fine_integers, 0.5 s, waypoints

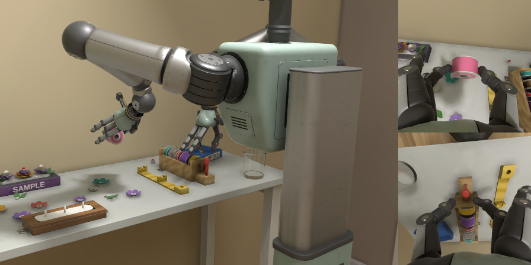R 460 -107 135, 0 0 -100, 0 100 0, 32, tips 0 -26 145, 23 99 132, 0 24 147, -23 99 132. L 645 169 192, 80 -1 -60, 0 -100 1, 49, tips 0 35 145, 23 -78 145, 0 -32 146, -23 -78 145. Base. Camera -819 980 585, 75 -62 -23, -63 -78 3
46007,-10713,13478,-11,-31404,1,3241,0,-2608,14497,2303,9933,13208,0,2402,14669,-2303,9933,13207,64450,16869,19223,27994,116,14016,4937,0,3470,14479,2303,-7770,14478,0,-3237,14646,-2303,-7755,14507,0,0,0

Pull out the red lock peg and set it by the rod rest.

45960,-10695,9937,-11,-31394,7,3229,0,-2503,14500,2303,10280,12880,0,2346,14681,-2303,10280,12880,64410,16852,19299,28061,71,14030,3493,0,2056,14200,2303,-7835,14477,0,-1203,14161,-2303,-7835,14511,-22,-15,-1
